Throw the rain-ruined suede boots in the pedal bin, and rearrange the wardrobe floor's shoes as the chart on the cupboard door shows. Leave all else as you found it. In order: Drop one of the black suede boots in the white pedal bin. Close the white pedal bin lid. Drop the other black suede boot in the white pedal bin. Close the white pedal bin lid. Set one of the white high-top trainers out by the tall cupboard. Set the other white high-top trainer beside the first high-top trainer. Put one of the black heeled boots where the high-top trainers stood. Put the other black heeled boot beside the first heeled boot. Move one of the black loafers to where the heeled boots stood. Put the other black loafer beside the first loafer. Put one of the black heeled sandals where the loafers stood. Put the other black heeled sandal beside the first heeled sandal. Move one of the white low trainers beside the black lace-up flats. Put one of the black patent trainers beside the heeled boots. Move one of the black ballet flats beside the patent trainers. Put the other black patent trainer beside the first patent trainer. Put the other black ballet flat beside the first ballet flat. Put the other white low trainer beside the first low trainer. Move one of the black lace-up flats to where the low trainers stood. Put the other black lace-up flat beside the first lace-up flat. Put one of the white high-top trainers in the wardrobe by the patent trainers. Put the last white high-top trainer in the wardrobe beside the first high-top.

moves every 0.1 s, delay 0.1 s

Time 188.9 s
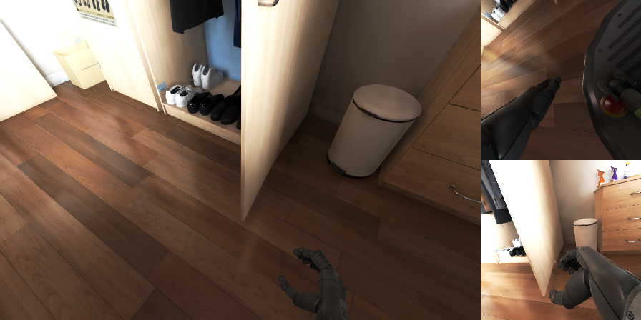C549 R528621280450561561563477574047t515516624i521578625m504578625r488578622l473581609e595616179 L430683191488594467500467406030t555396575i527356597m505346602r482355597l460377585e429578126 E500518

B530538516
B533542518
B535546519
B538549521
B540551522
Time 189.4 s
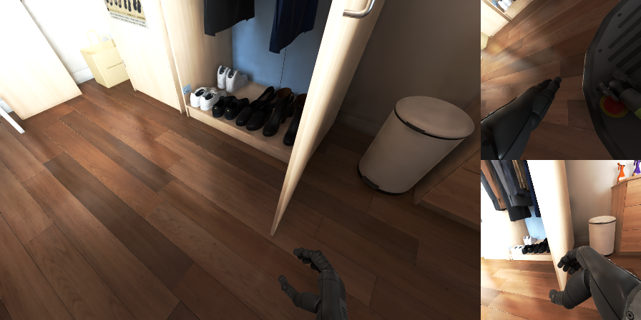C549 R528621279450562561563477574047t515516624i521578625m504578625r488578622l473581609e596616177 L430683191488594467500466406030t555396575i527356597m505346602r482355597l460377585e430578125 E500518

B541553523
B543556524
B544557524
B545559525
B545559525
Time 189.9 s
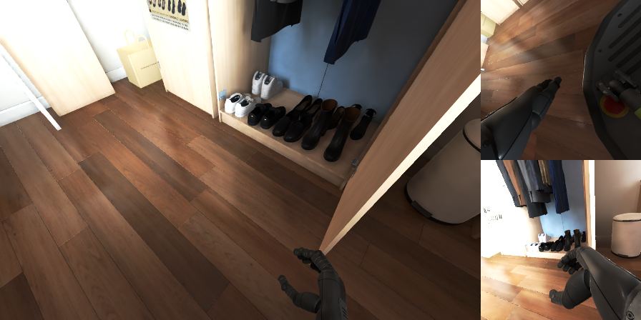C549 R529621279450562561563477574047t515516624i521578625m504578625r488578622l473581609e597616177 L430683190488594467500466406030t555396575i527356597m505346602r482355597l460377585e431577124 E500518

B545559525
B545559525
B544558524
B544556524
B543555524
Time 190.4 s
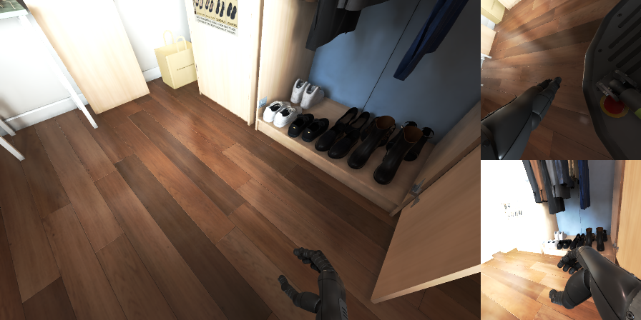C549 R529621279450562561563477574047t515516624i521578625m504578625r488578622l473581609e597616177 L430683190488594467500466406030t555396575i527356597m505346602r482355597l460377585e431577124 E500518

B541553523
B539551521
B537548520
B535545520
B532542518
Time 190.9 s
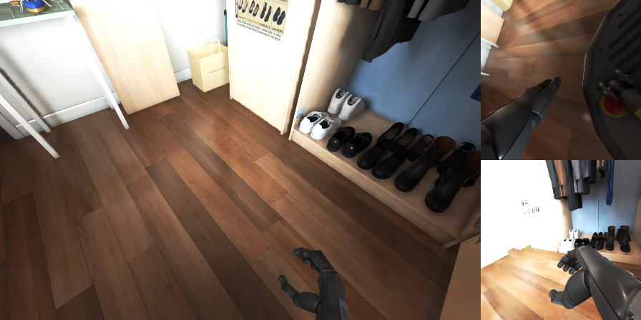C549 R529621279450562561563477574047t515516624i521578625m504578625r488578622l473581609e597616177 L430683190488593467500466406030t555396575i527356597m505346602r482355597l460377585e430577125 E500518

B529537516
B526533514
B523529513
B519525510
B515519508
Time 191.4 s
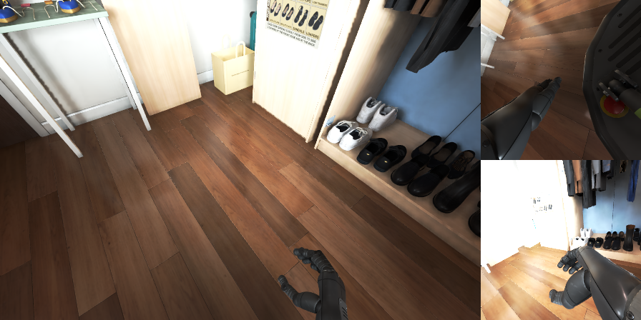C549 R529621279450562561563477574047t515516624i521578625m504578625r488578622l473581609e596616178 L430683190488593467500466406030t555396575i527356597m505346602r482355597l460377585e430577125 E500518

B512514506
B508509504
B504505502
B503501500
B507498497
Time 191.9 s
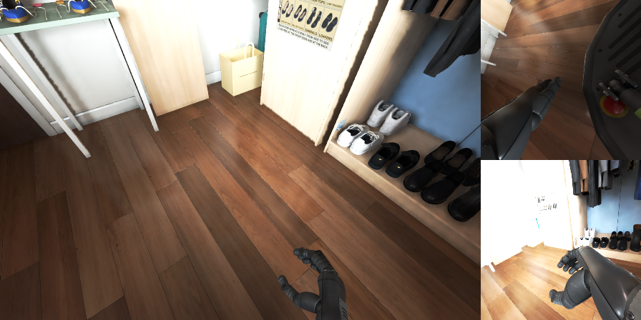C549 R529621279450562561563477574047t515516624i521578625m504578625r488578622l473581609e594616180 L430683190488593467500466406030t555396575i527356597m505346602r482355597l460377585e428577126 E500518

B515495493
B522493489
B529491486
B535489483
B542486480
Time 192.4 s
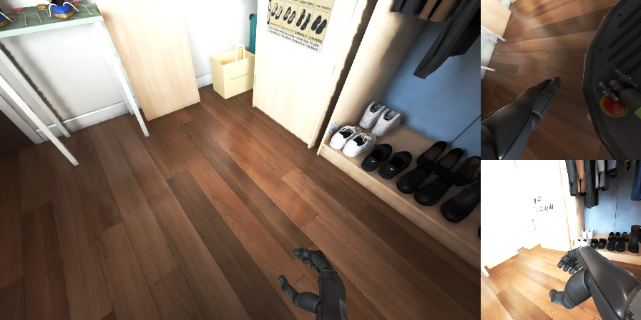C549 R529621280450562561563477574047t515516624i521578625m504578625r488578622l473581609e593616179 L430683191488594467500467406030t555396575i527356597m505346602r482355597l460377585e428578124 E500518

B547484477
B552483475
B556482473
B560480471
B563479470
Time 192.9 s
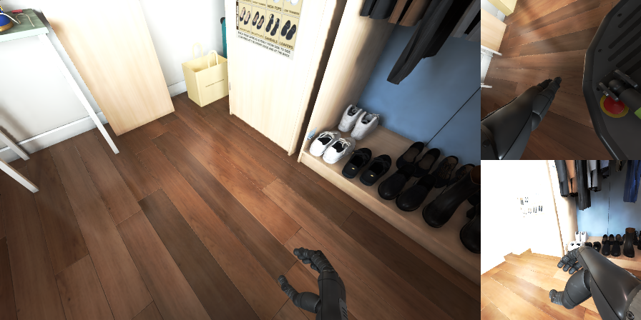C549 R529621279450562561563477574047t515516624i521578625m504578625r488578622l473581609e593616178 L430683191488594467500466406030t555396575i527356597m505346602r482355597l460377585e428578123 E500518

B566477468
B567477467
B570476466
B570476466
B569477467
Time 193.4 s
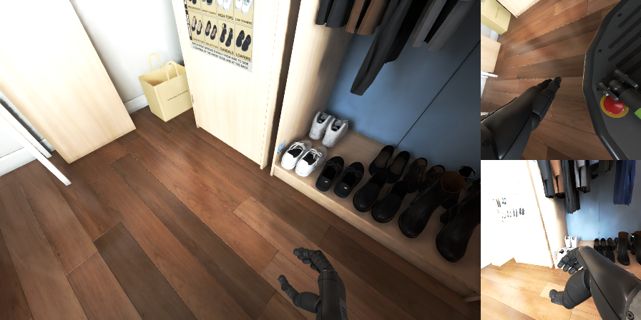C549 R529621279450562561563477574047t515516624i521578625m504578625r488578622l473581609e593616177 L430683191488594467500466406030t555396575i527356597m505346602r482355597l460377585e428577122 E500518

B568477467
B567477468
B564478469
B561480470
B557481472
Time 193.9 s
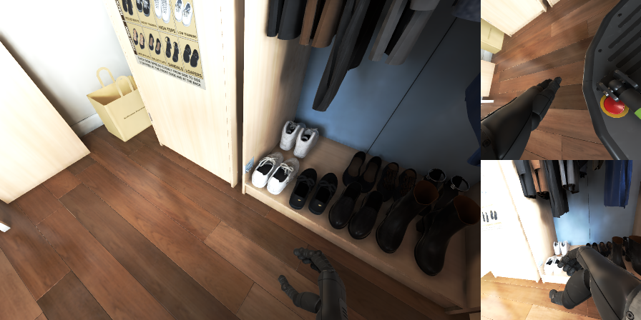C549 R528621279450562561563477574047t515516624i521578625m504578625r488578622l473581609e593616177 L430683190488593466500466406030t555396575i527356597m505346602r482355597l460377585e427577122 E500518

B553482475
B548484477
B542487480
B536488482
B530490486
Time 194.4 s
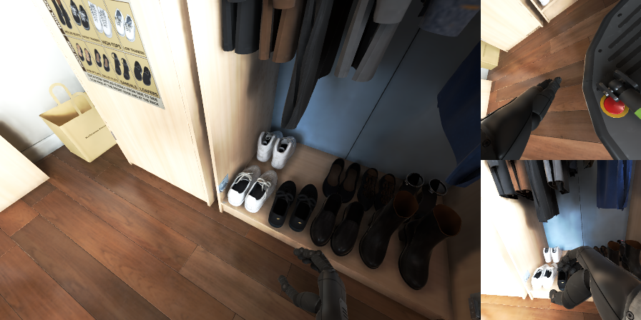C549 R528621279450562561563477574047t515516624i521578625m504578625r488578622l473581609e593616178 L430683190488593467500466406030t555396575i527356597m505346602r482355597l460377585e428577124 E500518

B524493489
B517495492
B509497495
hold
hold
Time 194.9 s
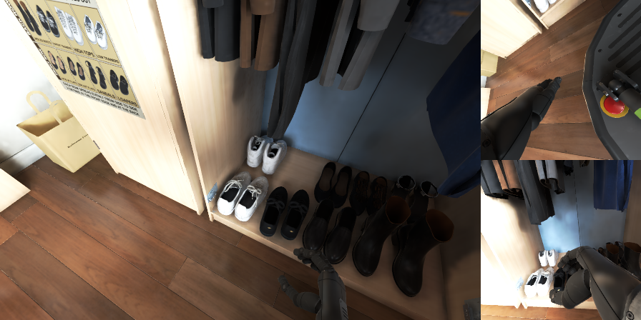C549 R528621279450562561563477574047t515516624i521578625m504578625r488578622l473581609e594616179 L430683190488593467500466406030t555396575i527356597m505346602r482355597l460377585e428577126 E500518

hold
hold
hold
E500505
E500526
E500556
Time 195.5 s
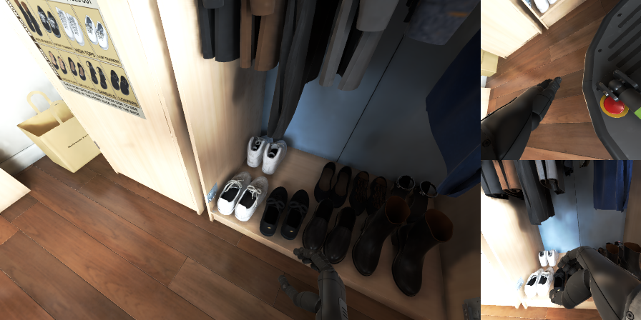C549 R529621279450562561563477574047t515516624i521578625m504578625r488578622l473581609e594616180 L430683191488594467500466406030t555396575i527356597m505346602r482355597l460377585e428577126 E500518

E500584
E500595
E500585
E500556
hold
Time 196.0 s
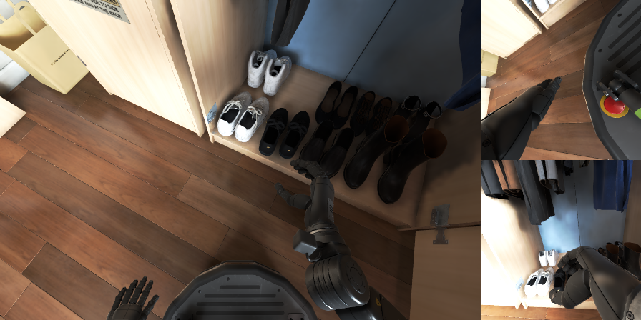C571 R528614286450562561563477574047t515516624i521578625m504578625r488578622l473581609e594609186 L430676197488594467500466406030t555396575i527356597m505346602r482355597l460377585e428570133 E500540

hold
hold
hold
hold
hold
R506505505499503501500t500497500i500502500m500502500r500503500l500502500
